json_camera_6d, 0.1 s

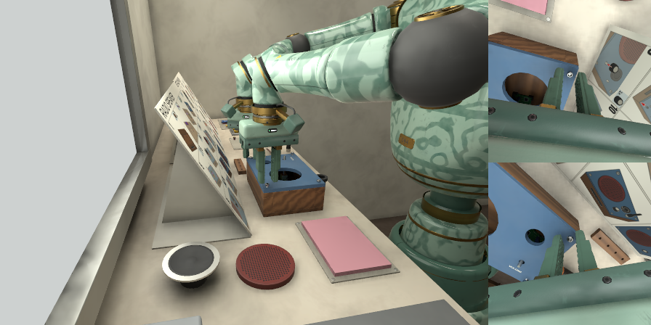R 19 -24 769, 4 93 36, -91 -12 40, 18. L 50 29 601, 2 93 37, -97 10 -21, 18. Base. Camera 1145, -3 -93 -37
{"right": {"position": [0.019, -0.024, 0.769], "rotation": [-0.413, 0.347, -0.842, -0.910, -0.119, 0.397], "gripper": 0.018}, "left": {"position": [0.050, 0.029, 0.601], "rotation": [0.233, 0.357, -0.905, -0.972, 0.102, -0.210], "gripper": 0.018}, "base": [0.000, 0.000, 0.000]}

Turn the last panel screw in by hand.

{"right": {"position": [0.018, -0.025, 0.768], "rotation": [0.028, 0.371, -0.928, -0.999, 0.039, -0.015], "gripper": 0.018}, "left": {"position": [0.051, 0.029, 0.601], "rotation": [0.231, 0.357, -0.905, -0.973, 0.099, -0.209], "gripper": 0.018}, "base": [0.000, 0.000, 0.000]}
